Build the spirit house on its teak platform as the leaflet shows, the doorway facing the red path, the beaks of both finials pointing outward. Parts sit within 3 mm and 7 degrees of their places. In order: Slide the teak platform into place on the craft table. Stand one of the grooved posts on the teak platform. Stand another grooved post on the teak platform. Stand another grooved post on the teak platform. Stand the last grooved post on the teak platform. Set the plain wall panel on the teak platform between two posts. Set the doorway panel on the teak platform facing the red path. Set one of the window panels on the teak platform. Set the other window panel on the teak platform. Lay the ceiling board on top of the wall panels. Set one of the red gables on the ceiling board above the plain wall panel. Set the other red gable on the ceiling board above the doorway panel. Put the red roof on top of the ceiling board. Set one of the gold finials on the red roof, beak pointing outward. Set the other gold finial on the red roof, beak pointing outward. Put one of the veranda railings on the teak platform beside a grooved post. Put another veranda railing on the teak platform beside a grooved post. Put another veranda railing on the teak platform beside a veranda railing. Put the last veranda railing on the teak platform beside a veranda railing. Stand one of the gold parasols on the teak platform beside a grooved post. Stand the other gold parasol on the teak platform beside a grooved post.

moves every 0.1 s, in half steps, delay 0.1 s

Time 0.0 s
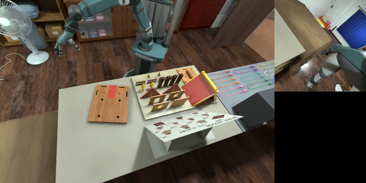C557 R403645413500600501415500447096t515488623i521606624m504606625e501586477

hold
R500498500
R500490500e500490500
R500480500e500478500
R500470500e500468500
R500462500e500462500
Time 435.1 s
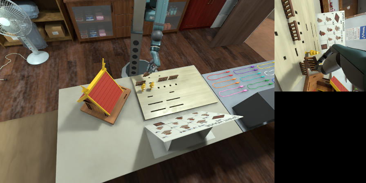C557 R532666399452582469554500416000t517536624i517554626m507545562e543551492

B431497540
B430497540
B428497541
B427497542
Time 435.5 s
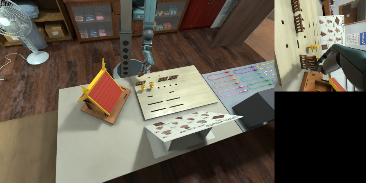C557 R522666399457582463565500424000t517536624i517554626m507545562e520551492

B427497542
B427497542
B427497542
B428497542
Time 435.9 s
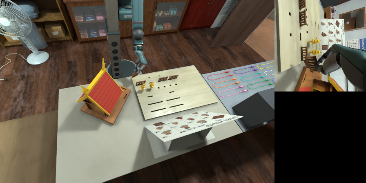C557 R511666397462582458574500433000t517536624i517554626m507545562e497551489

B429497541
B431497540
B433497539
B436497537
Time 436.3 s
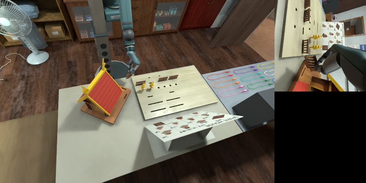C557 R500666394468582453583500444000t517536624i517554626m507545562e475551484

B439498534
B442498532
B446498531
B450498530
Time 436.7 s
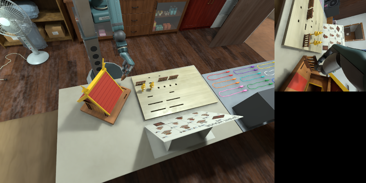C557 R491666390473582450588500453000t517536624i517554626m507545562e458551477

B454498526
R500500500 B458498523
B463499519
B468499516
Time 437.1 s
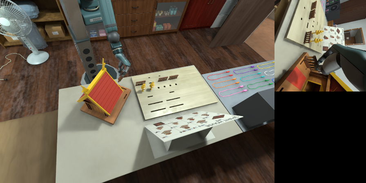C557 R487666387477582448591500459000t517536624i517554626m507545562e446551471

R500500500 B474499514
B479499510
B484499506
B489499504
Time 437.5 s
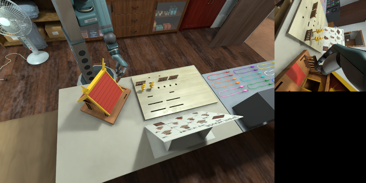C557 R483666385479582447593500462000t517536624i517554626m507545562e439551467

B495499502
hold
hold
hold
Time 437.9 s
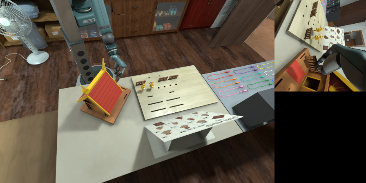C557 R482666385479582447593500462000t517536624i517554626m507545562e438551466

hold
hold
hold
hold
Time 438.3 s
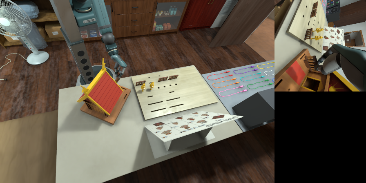C557 R483666385479582447593500463000t517536624i517554626m507545562e438551466

hold
R514502519498496499500 B500500500
R531506540498492499500
R548508558498488496500
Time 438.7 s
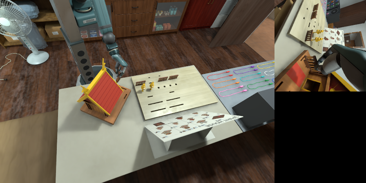C557 R487667390482582446594499467000t517536624i517554626m507545562e440550468

R556510571498486496500
R558510572498486496500
R556510568498486496500
R544510556498488496500
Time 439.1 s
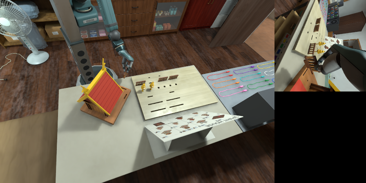C557 R500669405490581443597495477000t517536624i517554626m507545562e446550473

R529506539499492497500
R516502520t501509498i501489496
R507500507
hold
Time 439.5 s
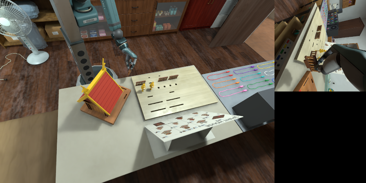C557 R503669409492581442598494479000t517536625i517554626m507545562e448550475

hold
B499500499
B493500489
B482500471
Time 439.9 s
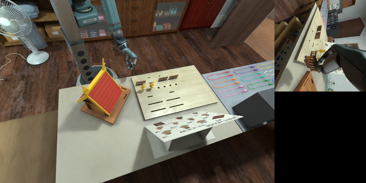C557 R502669408492581442598495479000t517536625i517554626m507545562e447550474

R495500497 B471501452
B466502441
R498500499 B469502445
B478502460
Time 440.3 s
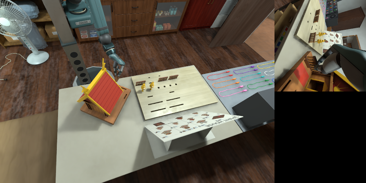C557 R471670384483581444593494464000t517536625i517554626m507545562e429550460

R505500503 B490501479
R503500502
R503500502
hold
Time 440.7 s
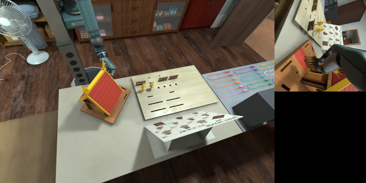C557 R467670382482581445592495462000t517536625i517554626m507545562e425550457

hold
hold
hold
hold
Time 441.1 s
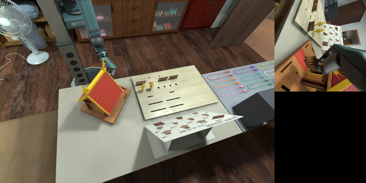C557 R467670382482581445592494462000t517536625i517554626m507545562e426550457

hold
R518504488500498500500 B500500500
R539508473502496501500
R557512461502496501500
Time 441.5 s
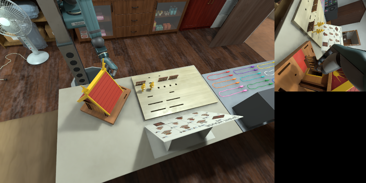C557 R472670379483582445593495463000t517536625i517554626m507545562e427552456

R567512453502494501500
R575514452502494501500
R579514449502494501500t500510497
R570514456
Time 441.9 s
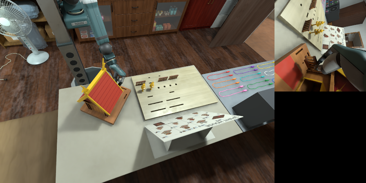C557 R487674368484582446594497467000t517536625i517554626m507545562e434563451

R558512464500496500500
R536516478
R517520492
R506514499
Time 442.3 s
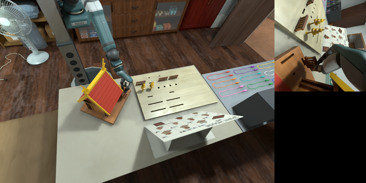C557 R495677363485583446595497469000t516536625i517554626m507545562e437572449

R502506501
hold
hold
hold
R501500503501504496500
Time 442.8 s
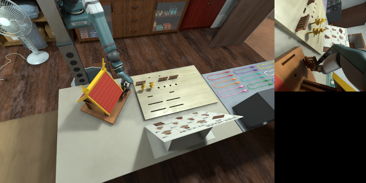C557 R496678363485582445595497469000t516536625i517554626m507545562e437573449

R501500503501506491500
hold
R500500500499502497500
hold
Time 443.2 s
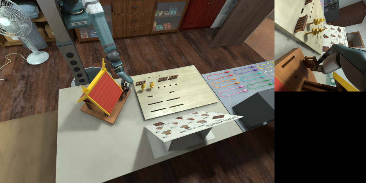C557 R496678363487583446594493466000t516536625i517554626m507545562e437572449

hold
hold
R500504500
R500508500
R500512500
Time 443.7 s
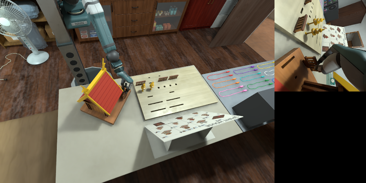C557 R496679363487583446594493466000t516536625i517554626m507545562e438573449

R500512500
R502514501
R502514501
R502510501
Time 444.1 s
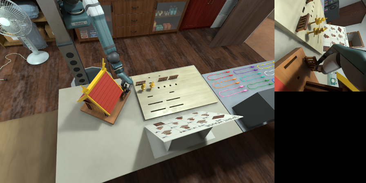C557 R496682363487583446594493466000t516536625i517554626m507545562e438575448

R500504500
hold
hold
hold
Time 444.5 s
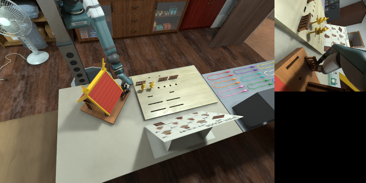C557 R496683363487583446594493466000t516536625i517554626m507545562e438576448

Rt501505499i500495499
Rt501500500i500499500
Rt500498500i500502500
Rt500496500i500504500
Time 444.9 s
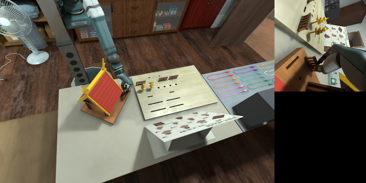C557 R496683363487583446594493466000t516534625i517555626m507545562e438576448

Rt500490499i499513499m500499503
Rt500490499i498517498m500499507
Rt499495500i498513499m500498507
Rt499501500i499503499m500500507
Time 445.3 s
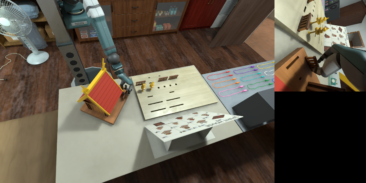C557 R496683363487583446594493466016t515525624i515568625m507543568e438576448

R499490502t500503500m500500505
R496472502i500496500m499501503
R478458512506506499500m499500502
R449456526514512500500m500500502
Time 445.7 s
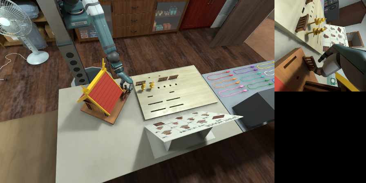C557 R494678364487584447593493465012t515528624i515566626m506543573e437571449

R431456536519516501500i500499500
R425458537520518499500
R433464532519516501500
R447472525514514500500
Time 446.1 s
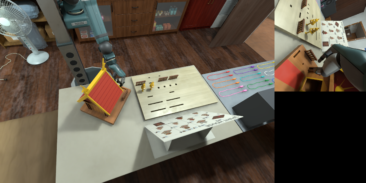C557 R478668373481591462588498452012t515528624i515565626m507543574e429556454

R468482515509508501500
R485494504
R496500499502502501500
hold
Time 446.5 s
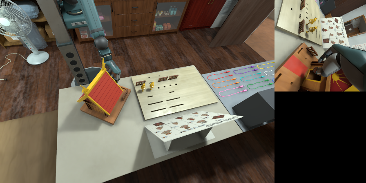C557 R475667375480592466586500450012t515528624i515565626m507543574e427552455

R500498500500500500500
hold
R500500500
B503500498
B509500495
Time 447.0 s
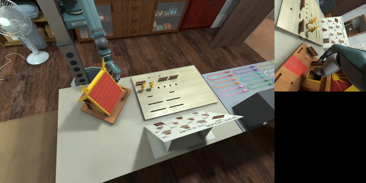C557 R475667374480592466586500449012t515528624i515565626m507543574e427552455

B517500490
B524500486
B530500483
B535499480
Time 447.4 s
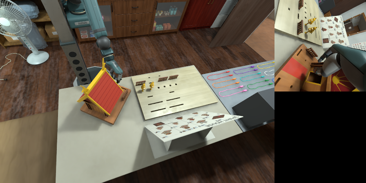C557 R480667375479592467584500446012t515528624i515565626m507543574e434552457

R498500499 B541499476
B547499474
B552499471
B556498467
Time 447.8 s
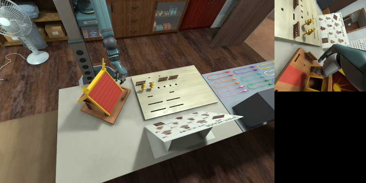C557 R486667375476592468580500440012t515528624i515565626m507543574e449552460

B560498465
B563498465
B567498463
B569497461
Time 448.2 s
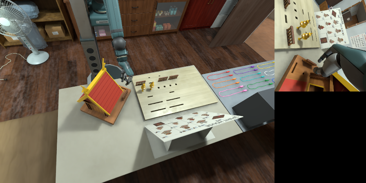C557 R497667373473592471572500431012t515528624i515565626m507543574e469552463

B570497460
B571497461
B572497461
B571497460
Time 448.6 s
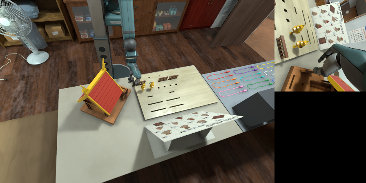C557 R510667370469592475562500421012t515528624i515565626m507543574e492552463

R498500499 B571497461
B569497462
B567497463
B564498465
